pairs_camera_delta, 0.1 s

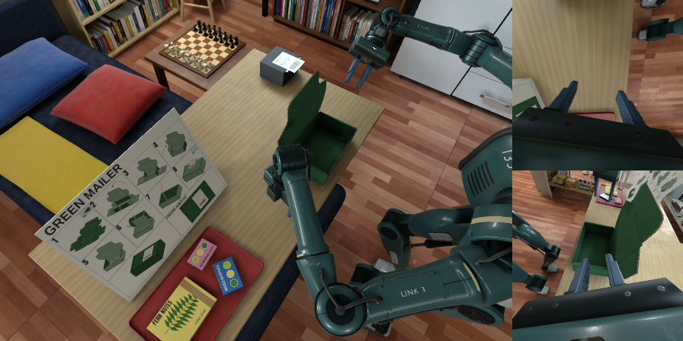R 302 -275 990, -45 89 7, -89 -44 -12, 29. L 68 85 862, -2 52 86, 61 69 -40, 71. Base. Camera 1704, 0 -53 -85

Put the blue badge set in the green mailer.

R: position x=-14 y=-31 z=+8 rotation rx=-18.0 ry=+8.9 rz=+3.8 | L: position x=-33 y=+31 z=-20 rotation rx=+0.1 ry=-12.9 rz=-21.4 | base forward=+0 left=+0 turn_left=+0.0
